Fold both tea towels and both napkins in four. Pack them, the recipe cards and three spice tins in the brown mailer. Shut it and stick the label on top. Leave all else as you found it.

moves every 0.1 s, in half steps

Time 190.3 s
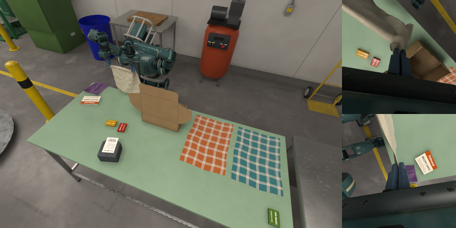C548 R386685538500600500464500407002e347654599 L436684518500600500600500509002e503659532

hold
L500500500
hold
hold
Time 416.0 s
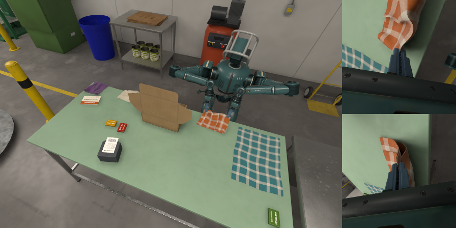C548 R576745476493587452532548582003e513693536 L615744461470587460531548582002e700673462

R514544540506500498500 L516544539506500498500
R516544539506500498500 L516544539506500498500
R516544539506500498500 L516544539503500497500
R514542535506500498500e500508494 L515542537506500498500
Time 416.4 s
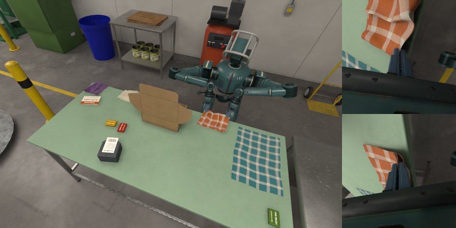C548 R580754484494589455532544584003e512697535 L618753469471589463532545584002e698676460

R511536530e504510492 L511538532
R510528522504500499500e502510493 L509528525504500499500
R506522517 L507520519
R503512509 L503510509
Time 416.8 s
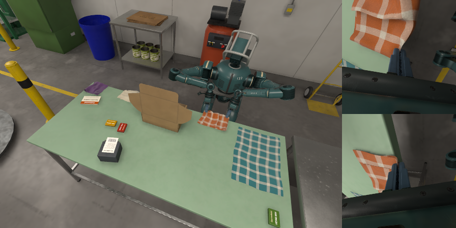C548 R581760488495590457533542585003e513698534 L620759474472589465532543585002e695678459

hold
hold
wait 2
R500500500500500500527 L500500500500500500528
hold
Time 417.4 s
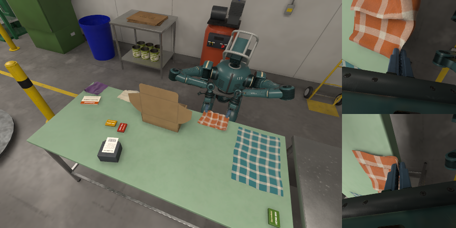C548 R581760489495590457533542585009e513699534 L620759474472590465532543585008e694678459

hold
hold
hold
hold
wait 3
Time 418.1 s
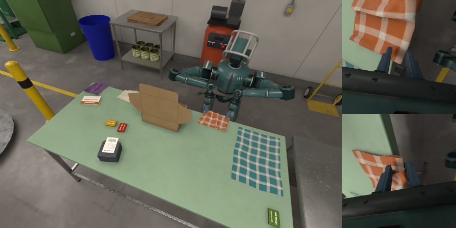C548 R581760489495590457533542585030e513699534 L620759474472590465532543585030e694678459

R501492502508500497514 L503492501508500497514
R502482506513500495500 L503482503514500493500
R503464508519500493500 L503466503518500491500
R500452506523500492500 L503452503523500492500e529480515
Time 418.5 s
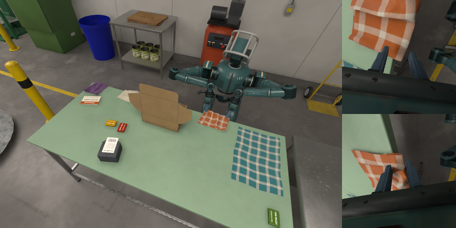C548 R582756490497593464534534588030e512697535 L620755475475593473533534588044e697677460

R494440500523500492500 L505440496523500492500e533482516
R490434495518500491500 L505434490519500493500
R484432491515500495500 L505434483515500495500
R483434487512500498500 L503436478511500496500
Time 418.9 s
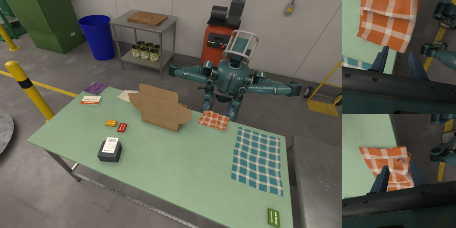C548 R579743489503597478535520591044e512692538 L622742473479597487535520592044e704674462

R479438482508500499500 L503438471507500495500
R475440477508500499500 L503440465507500495500
R469442473508500499500e508478499 L503444461508500497500
R470446470509500501500e508478497 L504448456508500497500
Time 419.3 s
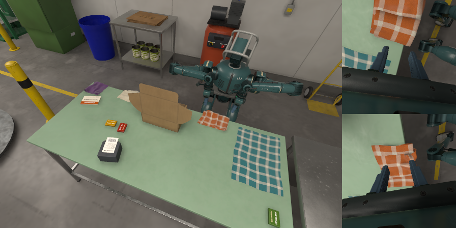C548 R574730484503599484535514593044e513688538 L622729466482598493535514593044e707673463

R474460475 L504460463
R481474483504500501500 L501472474503500497500
R490486491 L500486487
hold
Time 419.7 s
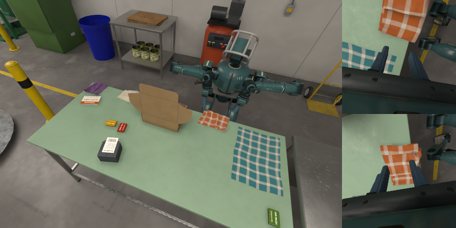C548 R570724481503599488535510593044e514685537 L623723460483598495536510593044e707673464

R500500500
hold
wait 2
B500501500
B500503500
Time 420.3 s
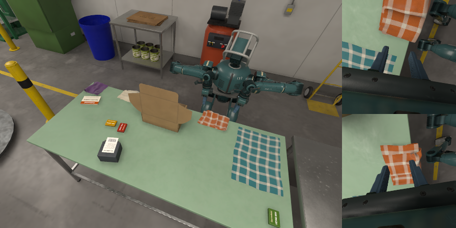C548 R570724480503599488535510593044e515685537 L623723460483599495535511593044e707673464

B500507500
L502500499 B500512500
B500516500
B500520500
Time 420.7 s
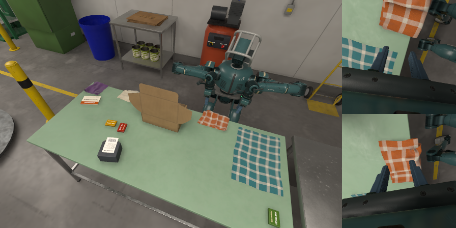C548 R575724479503599488535510593044e519685536 L628723459483598495535511593044e711673462

B500523500
B500527500
B500529500
B500532499
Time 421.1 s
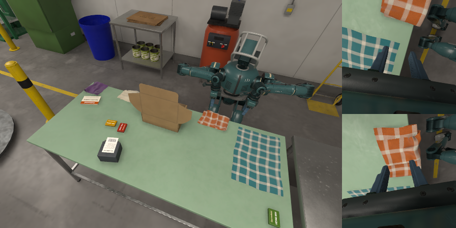C548 R586724475503599488535510593044e529685532 L639723455483598495535511593044e721673458

B501534499
B501537500
B500538500
B500539500
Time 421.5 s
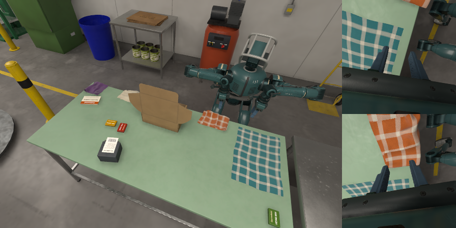C548 R600724469503599488535510593044e542685527 L653723449483598495536510593044e735673453

R500500500 B500540499
B500541500
B500541500
B500540500
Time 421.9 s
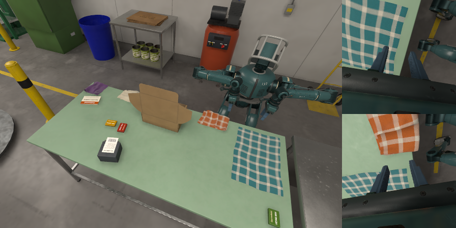C548 R616724463503599488535511593044e558685521 L669723443483598495536511593044e750673447

B500539499
B500537500
B501536500
B501533500
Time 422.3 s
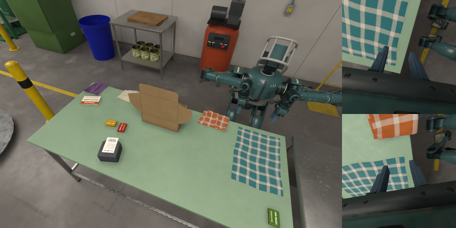C548 R630724458503599488536510593044e573685515 L683723437483598495536511593044e765673441

B500531499
B500528500
B500525500
B500522500
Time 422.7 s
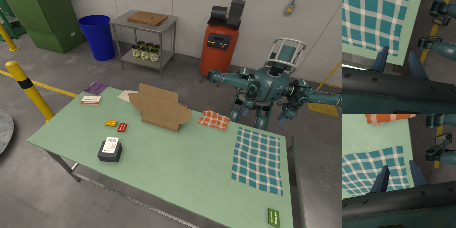C548 R641724453503599488536510593044e584685511 L693723433483598495536510593044e776673437

B500518500
B500514500
B500510500
B500506500
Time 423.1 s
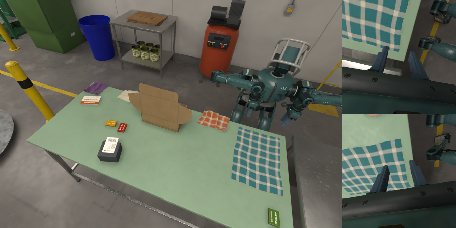C548 R646724452503599488536510593044e590685509 L698723431483598495536511593044e782673435

hold
hold
R491502480502500499500 L495502479502500499500
R481502458 L490504455
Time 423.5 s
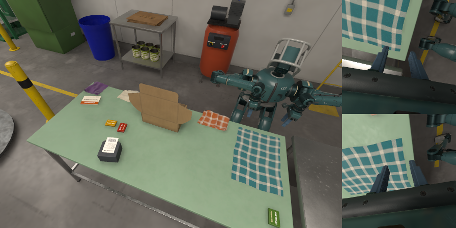C548 R645724449503599488536510593044e590686508 L698723429484599496536510593044e782674434

R472508433503500497500 L484510429506500498500
R466512421505500496500 L480514418506500498500
R462518416505500496500 L478520414506500498500e462518484
R463524418505500496500 L478526414506500498500e459518485
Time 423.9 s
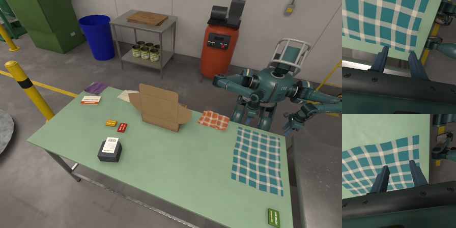C548 R638727433505600493536505593044e594688500 L694727412485599500536505593044e776678430

R466528423503500497500 L480530418506500498500
R466530423503500497500 L478534421506500498500
R468534427503500497500 L479538423504500499500
R468536428503500497500 L478540425504500499500
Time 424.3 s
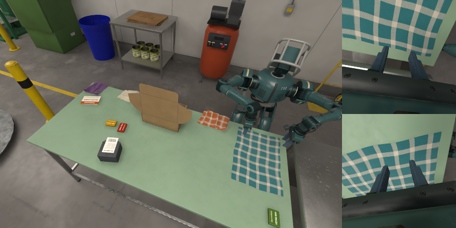C548 R631734418508600496536500593044e599692491 L690734395487599505536501593044e766684427

R467542429 L475546424e439532490
R466550427 L475552424e436534493
R471562436 L476562432
R478568448 L481568447
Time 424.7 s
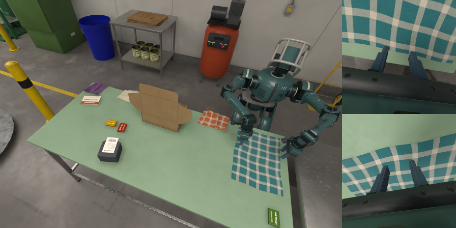C548 R625746405509600497536499593044e607697481 L686746381487599506536499593044e753692425

R487570469 L487568469
R495568485 L493564486
R500558494 L497554497
R503544497 L497540499
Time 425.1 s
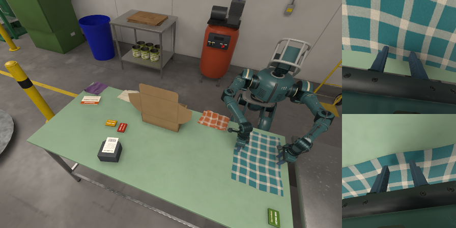C548 R624759402509600497536500593044e610704478 L685758378487599505536500593044e749700424

R502522499 L498520501
R500508500 L498508501
L500500500
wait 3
R500502500 L500500500
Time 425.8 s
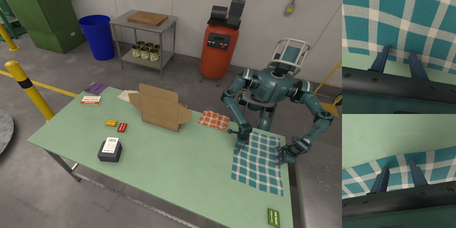C548 R624761402508600497536500593044e610706478 L685760378487599505536500593044e749701424

R500504500 L500504500
R500508500 L498508501
R500508500 L498510501
R502508499 L498508501
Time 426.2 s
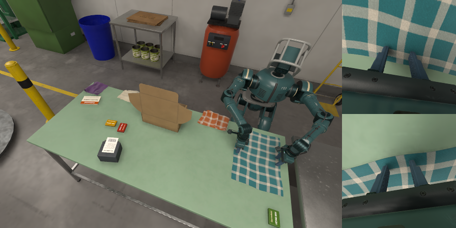C548 R624762402508600497536500593044e610706478 L684761378487599505536500593044e749702423

R502508499 L500508500
R502508499 L498508501
R500508500 L498510501
R500508500
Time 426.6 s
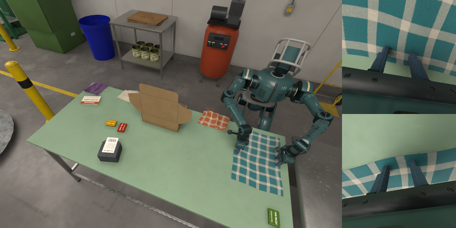C548 R624763402508600497536500593044e610707478 L684761378487599504536500593044e749702423

R500510500
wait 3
R500510500502500499500 L498512501502500499500
hold
R500510500502500499500 L500510500
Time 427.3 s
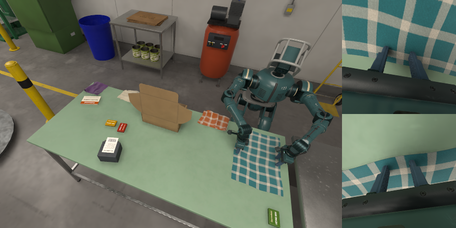C548 R624763402509600497536500593044e610707478 L684761378487599505536500593044e748703424

hold
hold
R500504500 L498504501
R501498502 L498500501
R502498506 L501498502
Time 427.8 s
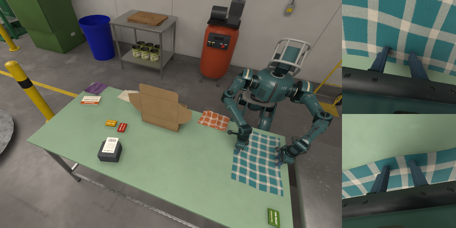C548 R624763402509600498536499593044e610707478 L684761378487599505536500593044e748702424

R503498508 L501500504
R502504506 L501504502
R501508502 L500508500
R500508500 L500508500
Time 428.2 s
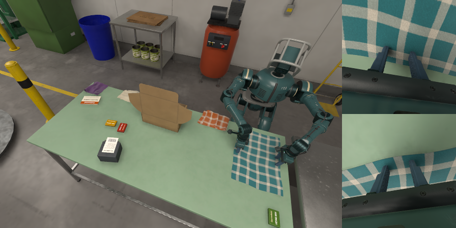C548 R625763403509600497536499593044e609707479 L684761378487599505536500593044e749702423

hold
hold
R500508500
L500510500
R500510500
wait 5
R500510500502500499493 L500510500500500500492
hold
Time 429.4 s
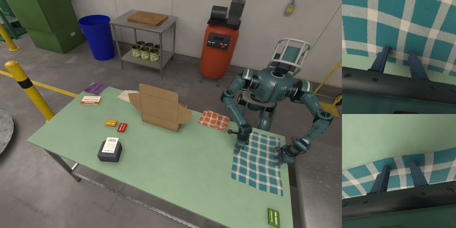C548 R625763403509600498536499593039e609707478 L684761379487599504536500593040e749703423

hold
hold
R500510500502500499494 L500512500502500499494
hold
